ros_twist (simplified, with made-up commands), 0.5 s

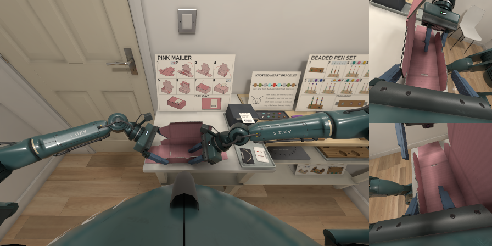R 363 -30 17, 0 72 -70, 100 0 0, 40. L 380 65 46, -16 -81 -56, -99 12 11, 110. Base. Head 0 46. Camera 109 0 477, 70 0 -72, 0 -100 0

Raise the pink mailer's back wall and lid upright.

right_twist: {linear: {x: 0.000, y: 0.000, z: 0.000}, angular: {x: 0.00, y: 0.00, z: 0.00}}
right_gripper: {position: 0.040}
left_twist: {linear: {x: 0.002, y: -0.017, z: -0.046}, angular: {x: 0.05, y: -0.22, z: 0.30}}
left_gripper: {position: 0.091}
cmd_vel: {linear: {x: 0.000, y: 0.000}, angular: {z: 0.000}}
head: {pan: 0.00, tilt: 0.00}
